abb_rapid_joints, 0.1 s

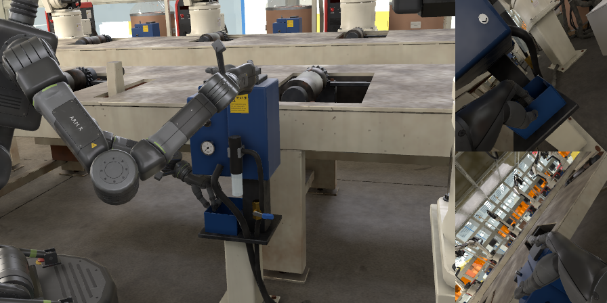R joints 41 41 -4 105 -77 41 -137, 607 -205 866, 10 99 4, 99 -10 3, 96, tips 15 -12 123, 21 106 124, 4 106 125, -13 107 122, -28 104 102. L joints 46 3 -25 45 83 -39 -88, 615 4 380, 21 -34 -92, -48 78 -40, 0, tips 16 -39 123, 21 -54 125, 4 -52 124, -12 -50 122, -27 -51 109. Torso joints 81. Camera 10 -1441 1059, 40 87 -30, 90 -44 -5
T_ROB_R: MoveAbsJ [41.3,41.1,-3.5,104.6,-77.0,41.3,-136.8], vmax, fine, tool0;
T_ROB_R: g_MoveTo 96.0;
T_ROB_R: Set_thumb [14.9,-12.0,123.1];
T_ROB_R: Set_index [21.1,105.6,124.2];
T_ROB_R: Set_middle [3.9,106.3,125.3];
T_ROB_R: Set_ring [-12.5,106.7,121.6];
T_ROB_R: Set_little [-28.1,104.4,102.2];
T_ROB_L: MoveAbsJ [46.3,3.0,-24.6,45.3,83.2,-38.8,-87.9], vmax, fine, tool0;
T_ROB_L: g_MoveTo 0.0;
T_ROB_L: Set_thumb [15.7,-38.9,123.5];
T_ROB_L: Set_index [20.9,-54.0,125.4];
T_ROB_L: Set_middle [3.9,-51.8,124.1];
T_ROB_L: Set_ring [-12.4,-49.7,121.9];
T_ROB_L: Set_little [-27.3,-51.4,109.1];
Set_torso [81.0];

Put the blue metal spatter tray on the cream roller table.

T_ROB_R: MoveAbsJ [41.2,41.1,-3.5,104.6,-77.0,41.3,-136.8], vmax, fine, tool0;
T_ROB_L: MoveAbsJ [45.3,4.3,-25.5,49.4,81.6,-38.9,-84.1], vmax, fine, tool0;
T_ROB_L: Set_thumb [17.7,-61.1,113.6];
T_ROB_L: Set_index [19.9,-38.9,118.4];
T_ROB_L: Set_middle [4.4,-47.3,121.7];
T_ROB_L: Set_ring [-12.4,-50.0,121.9];
T_ROB_L: Set_little [-27.2,-51.7,109.0];
